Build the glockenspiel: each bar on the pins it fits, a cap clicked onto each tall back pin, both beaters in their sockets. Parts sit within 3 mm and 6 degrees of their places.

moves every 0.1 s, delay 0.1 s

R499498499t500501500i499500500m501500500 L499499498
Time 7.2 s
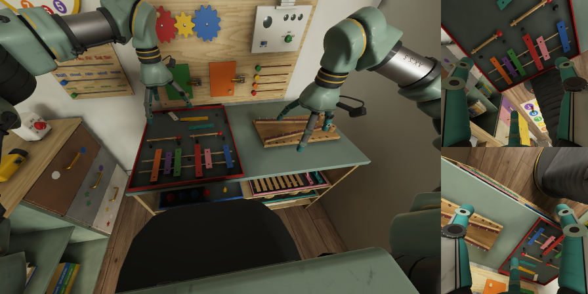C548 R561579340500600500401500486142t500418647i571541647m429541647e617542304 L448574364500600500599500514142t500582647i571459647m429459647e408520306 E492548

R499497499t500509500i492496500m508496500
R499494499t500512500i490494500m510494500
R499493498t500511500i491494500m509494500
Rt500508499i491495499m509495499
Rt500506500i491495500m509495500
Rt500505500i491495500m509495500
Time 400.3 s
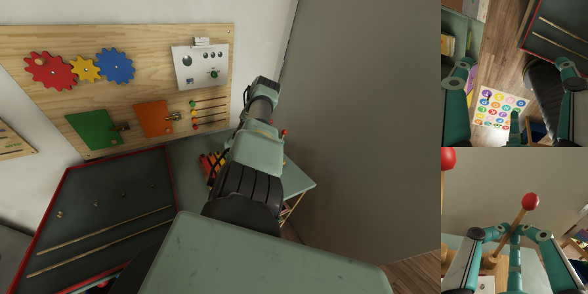C541 R571617392599503514514501401005t500482646i507504646m495504646e532548371 L356576238500600500526500597142t500582647i571459647m429459647e394521179 E425541

hold
Rt500503499i497498499m504497498
Rt500502499i498499499m502498499
Rt500500499i499500500m500500499
Rt500499500i501501500m499501500
Rt500497500i502501500m498501500
Rt500496500i504502500m497502500
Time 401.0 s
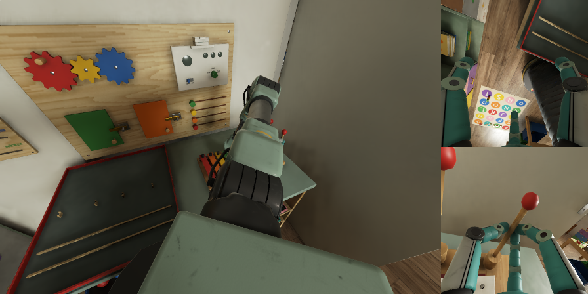C541 R571617391599503514514501401009t500481647i508505647m494505647e532548371 L356576238500600500526500597142t500582647i571459647m429459647e394521179 E425541

R501498499t500492500i510505500m490505500
Rt500491500i512507500m485508500
Rt500496500i511506500m486507500
Rt500501500i507504500
hold
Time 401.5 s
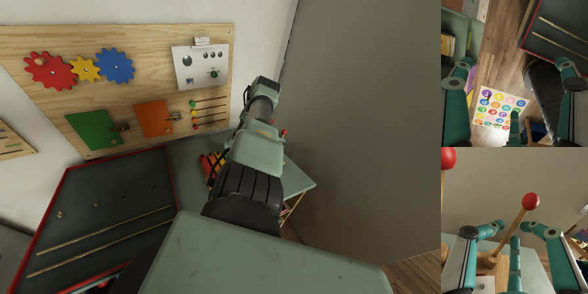C541 R571617391599503514514501401034t500472647i520511646m480512647e532548371 L356576238500600500526500597142t500582647i571459647m429459647e394521179 E425541

R497498498
R491498498
R482498496
R474498495
R471498495
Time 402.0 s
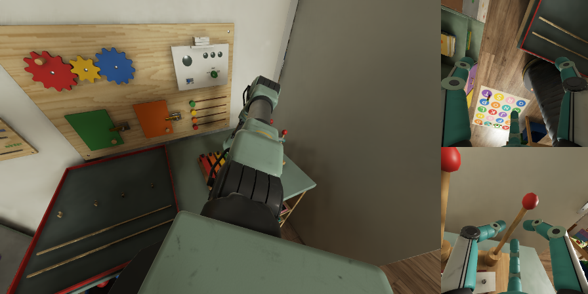C541 R567616391599503514514501401036t500474647i522513646m478513647e532549372 L356576238500600500526500597142t500582647i571459647m429459647e394521179 E425541

R473498495
R480498496
R487498497
R494499498
R498499499
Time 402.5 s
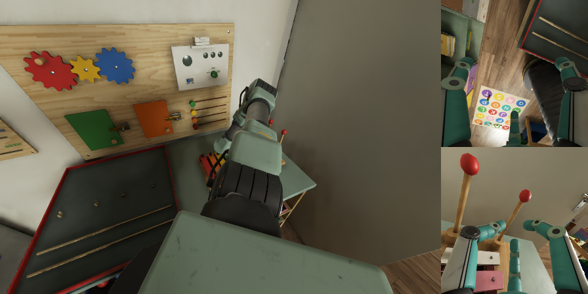C541 R558616390599503514514501401036t500474647i523513646m477513647e530551372 L356576238500600500526500597142t500582647i571459647m429459647e394521179 E425541

R500499499
hold
hold
R501487499t500496500i503502500m497502500
R501474499t500488500i510506500m490506500
R501459499500500500500t500480500i517510500m483510500e497463497
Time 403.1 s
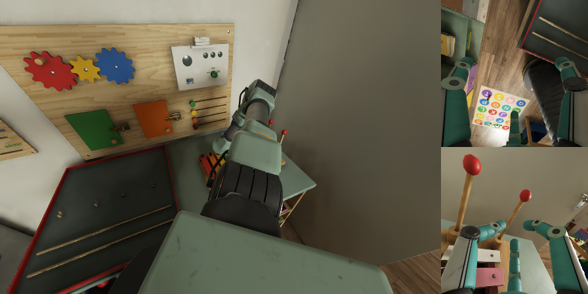C541 R557615389599503514514501401039t500473647i524513646m476514647e530549372 L356576238500600500526500597142t500582647i571459647m429459647e394521178 E425541

R501453499t500482500i516510500m484509500e495454495
R501457499e491457495
R501468499e490468496
R501480499e490481498
R501489499e492489499
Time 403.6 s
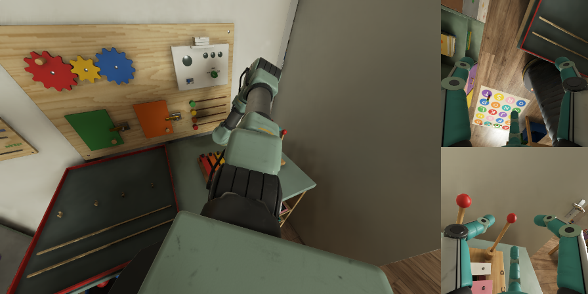C541 R557599390599503514514501401078t500453647i541524646m460524647e528533370 L356576238500600500526500597142t500582647i571459647m429459647e394522179 E425541

R501494499
Ri501500500
Rm499500500
hold
hold
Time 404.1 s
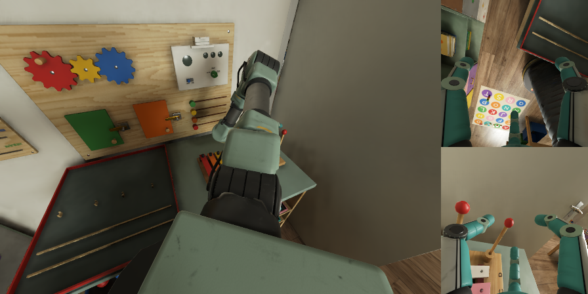C541 R557597389599503514514501401079t500453647i541524646m459524647e527531370 L356576238500600500526500597142t500582647i571459647m429459647e394521179 E425541

R489492494499500504500e494488498
R476485488499500509500e486474495
R459476482498500515500e481459490
R451472477497501518500
R453474479497501517500
R464479482497501514500e488467486
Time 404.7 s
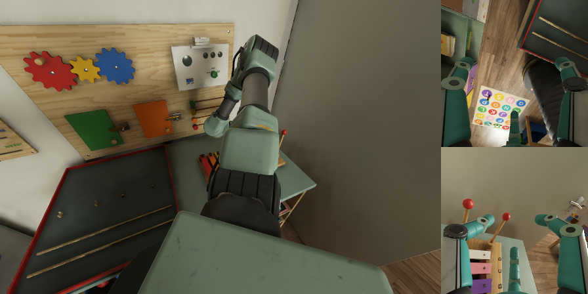C541 R545591384597519514514501401079t500453647i541524646m459524647e521517366 L356576238500600500526500597142t500582647i571459647m429459647e394522179 E425541

R479487489
hold
R497497498
hold
hold
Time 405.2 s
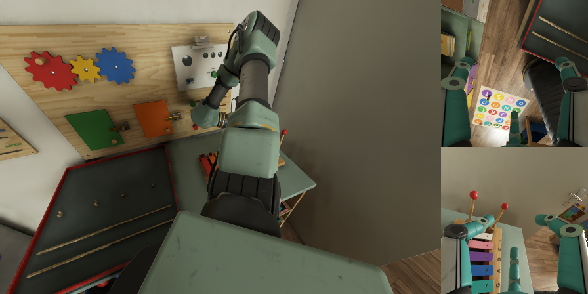C541 R537587381595529513513500401079t500453647i541524646m459524647e519512363 L356576238500600500526500597142t500582647i571459647m429459647e394521179 E425541

hold
hold
hold
hold
hold
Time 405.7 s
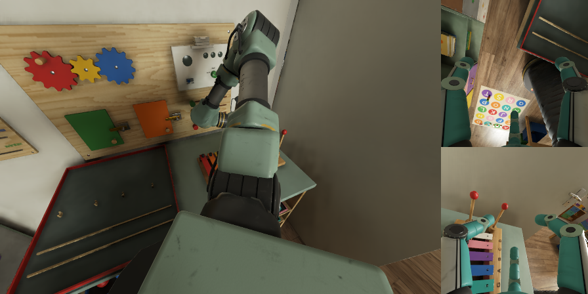C541 R537587381595529512513500401079t500453647i541524646m459524647e519512363 L356576238500600500526500597142t500582647i571459647m429459647e394521179 E425541

hold
hold
hold
hold
hold
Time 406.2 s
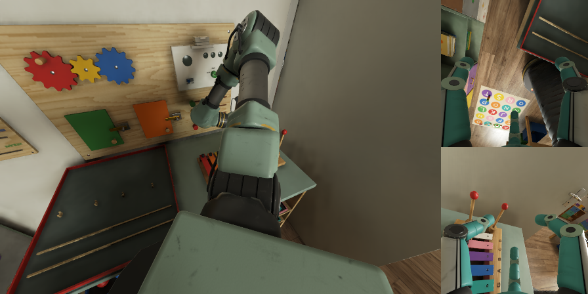C541 R537587381595529512513500401079t500453647i541524646m459524647e519512363 L356576238500600500526500597142t500582647i571459647m429459647e394521179 E425541

done
